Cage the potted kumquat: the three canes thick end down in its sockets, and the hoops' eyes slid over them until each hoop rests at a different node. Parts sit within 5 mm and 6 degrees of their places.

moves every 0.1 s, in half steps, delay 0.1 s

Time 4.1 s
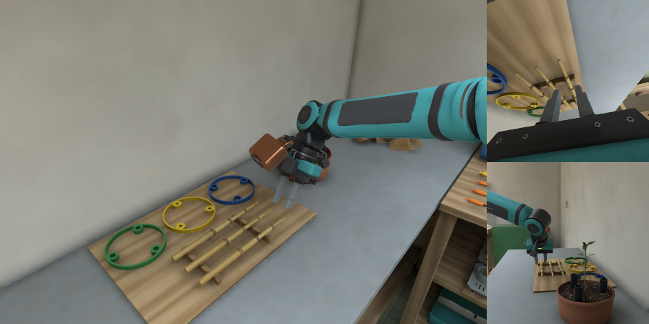C530 R519626410459584463568500427028

R496530495
R500512497
R501502498
hold
hold
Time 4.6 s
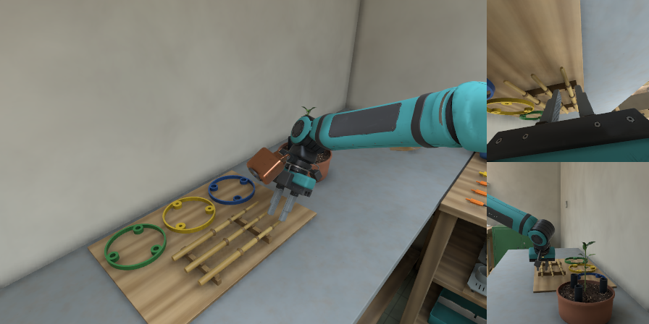C530 R517634409460582459571500430028

hold
hold
hold
R502494497
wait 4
R500508497
R500518497
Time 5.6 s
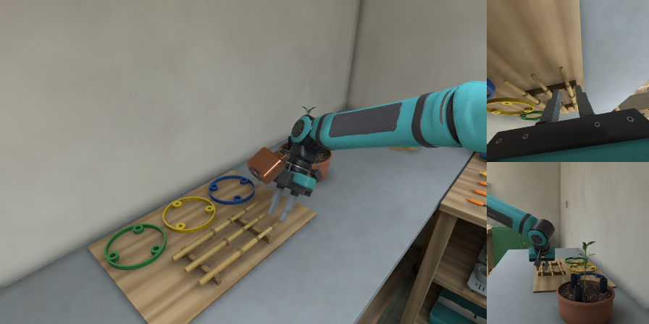C530 R517633409460582459571500430028

R500534497
R502540497
R502540497
R502532497
R501518498
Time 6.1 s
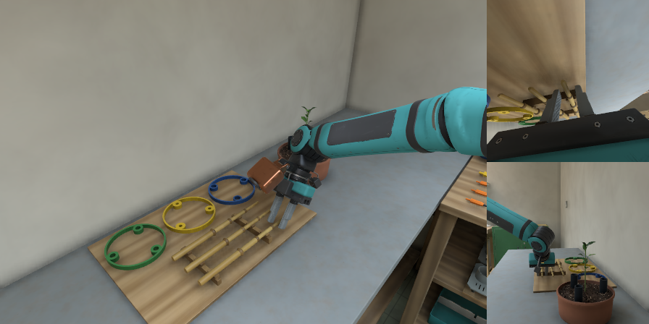C530 R517641409459582459571500430028

hold
hold
R501498498501500498472
hold
hold
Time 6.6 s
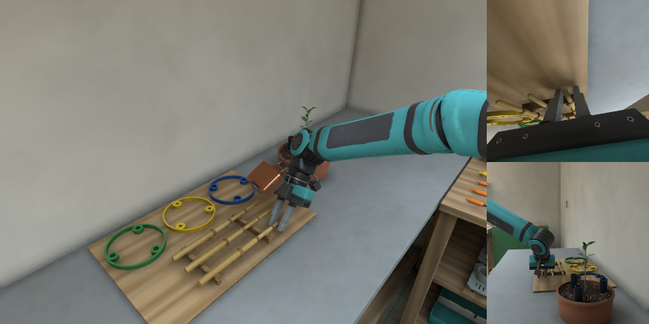C530 R517643409460582459571500430007

hold
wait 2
R501482498
R503466500
R506436505503500500500
R514416515505500496500
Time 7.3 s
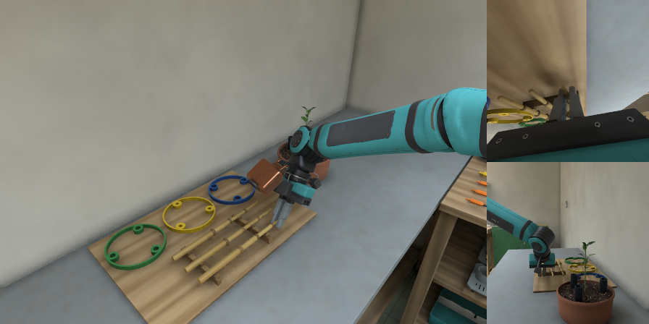C530 R517640409460582459571500430007

R526396532512498491500
R541390545519498482500
R551390555526498475500
R558394560531500468500
R561398562533500465500
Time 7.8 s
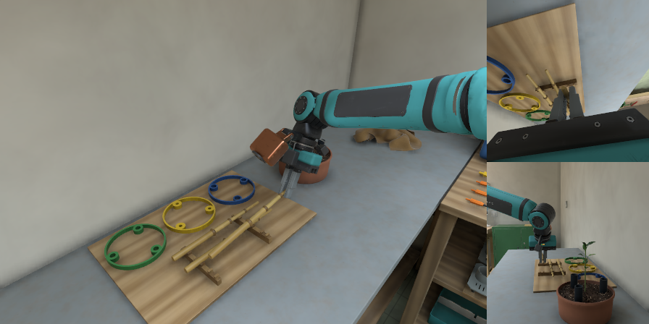C530 R524620417469590469572500430007

R561402565536500465500
R564402565536500465500
R564402565536500465500
R566402566536500465500
R567404567536500465500
